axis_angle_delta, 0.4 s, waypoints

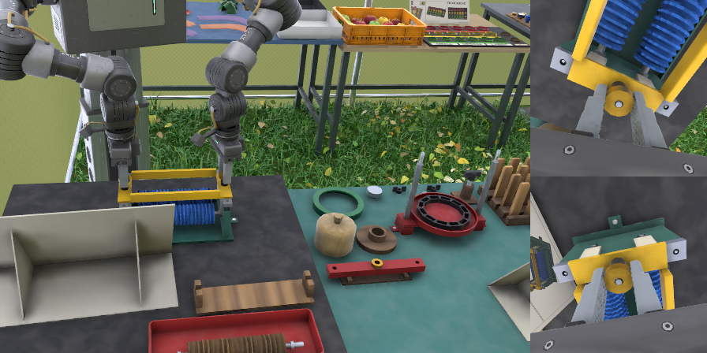R 458 -125 157, 0 0 -100, -96 29 0, 27. L 539 124 156, 0 0 -100, -100 9 0, 27. Base. Camera 1658 -414 957, -72 43 -54, 47 88 7

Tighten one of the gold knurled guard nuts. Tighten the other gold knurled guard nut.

right position: 0.0 0.0 0.0; gripper: 4.5
left position: 0.0 0.0 0.0; gripper: 4.6
base: 0.0 0.0 0.0
